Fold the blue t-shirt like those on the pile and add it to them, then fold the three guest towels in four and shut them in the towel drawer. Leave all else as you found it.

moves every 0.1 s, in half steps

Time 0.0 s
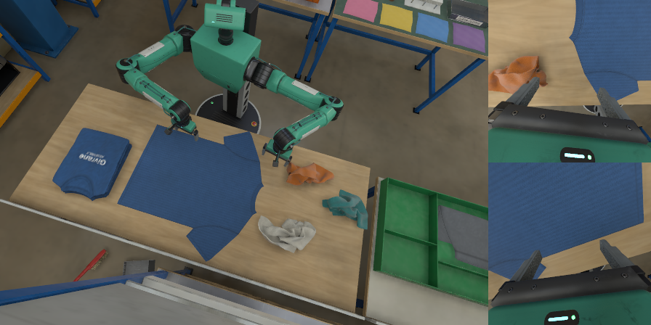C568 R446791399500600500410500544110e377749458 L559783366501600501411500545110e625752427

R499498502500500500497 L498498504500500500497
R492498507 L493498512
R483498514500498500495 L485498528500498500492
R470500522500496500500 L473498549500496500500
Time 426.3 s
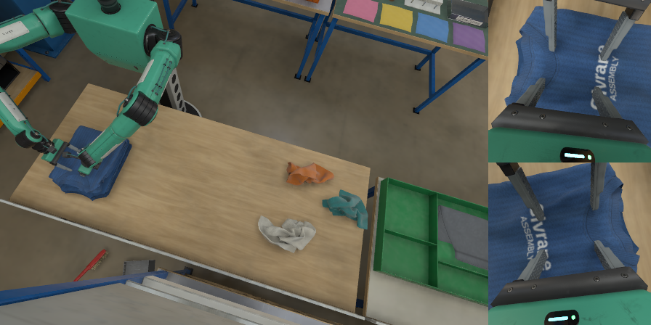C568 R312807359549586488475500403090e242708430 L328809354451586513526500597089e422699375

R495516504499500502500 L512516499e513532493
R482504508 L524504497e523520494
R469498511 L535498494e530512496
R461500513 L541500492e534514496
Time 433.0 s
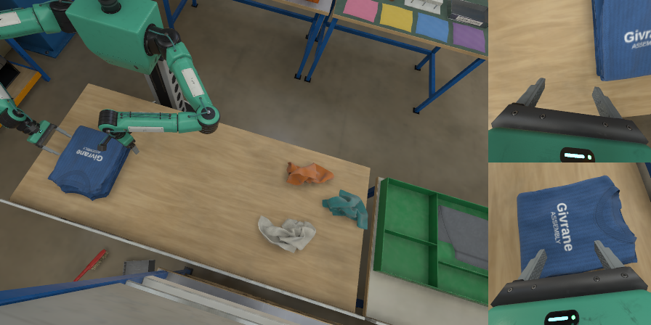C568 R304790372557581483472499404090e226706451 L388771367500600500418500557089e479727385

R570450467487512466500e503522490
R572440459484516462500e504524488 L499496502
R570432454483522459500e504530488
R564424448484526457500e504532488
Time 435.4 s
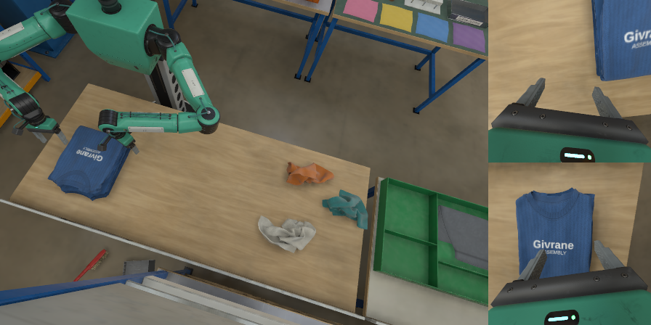C568 R303774369505596471400506505090e230729444 L388771367500600500418500557089e479728385

R490490565532484508500e502496496
R492488553527486505500e502496496
R493488542522488505500e502500496
R494490528516492504500e507500492
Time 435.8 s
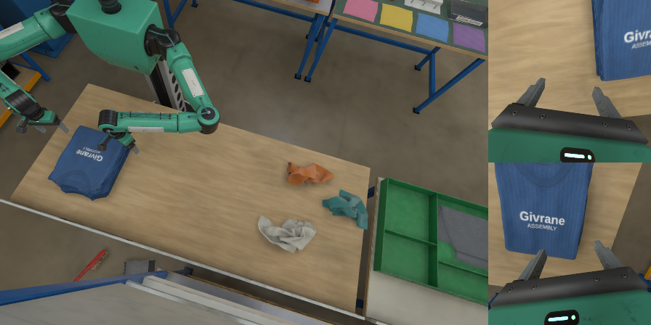C568 R300772383501600496400501493090e230728444 L388771367500600500418500557089e479728385

R498492517508496502500e506500494
R498496508504498502500
R500498504
R501498503500500500500
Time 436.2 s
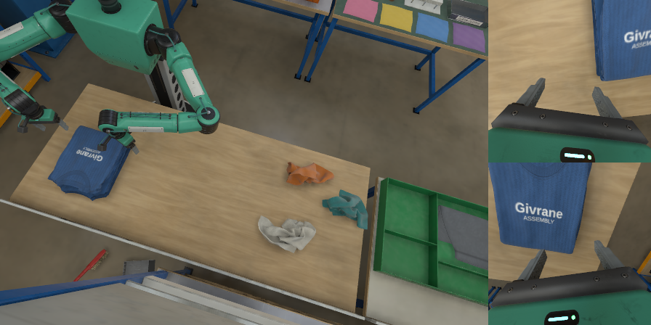C568 R300771385500600500400500491090e230728444 L388771367500600500418500557089e479727385

hold
hold
B500502500
B499505500
R502498501 B498509500
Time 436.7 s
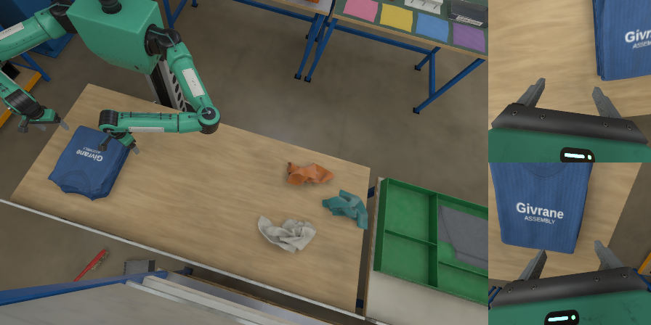C568 R301771385500600500400500491090e231728444 L389771367500600500418500557089e480727385

B498514500
B497519500
B496523500
B496527500
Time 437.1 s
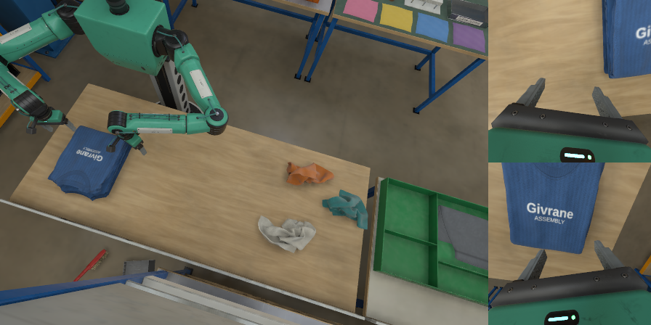C568 R308771384500600500400500491090e239728443 L397771366500600500418500557089e488727384

B496531500
B495535500
B494539500
R504498502 B493543500
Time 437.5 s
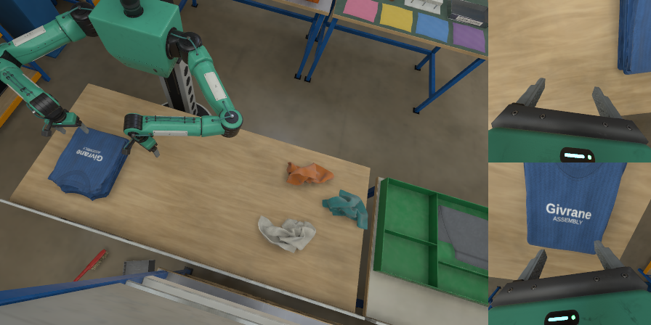C568 R326771382500600500400500491090e254728441 L414771364500600500418500557089e503727383

B492546500
B492549500
B492553500
B491556500
